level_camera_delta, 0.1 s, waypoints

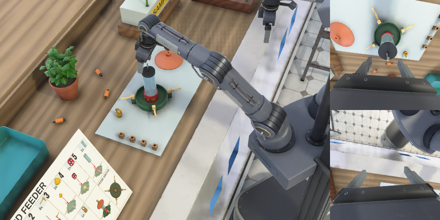R 356 1288 1496, 0 100 0, -18 0 -98, 110. L -166 1327 1367, -19 98 8, -37 0 -93, 75. Base. Camera 2536, -5 77 64, 100 6 0

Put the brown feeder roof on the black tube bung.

R499500501500500500500 L481502519500500500469 B500500500
